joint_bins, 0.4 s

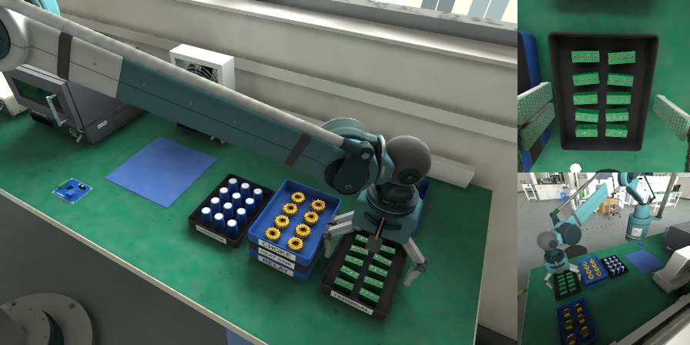R joints 19 69 114 0 90 -65, 1119 -383 29, 1 0 -100, 71 -71 1, 160. Torso joints 170. Camera 761 -763 721, 19 72 -67, 97 -26 0

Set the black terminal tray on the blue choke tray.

128 131 129 128 128 128 249 128
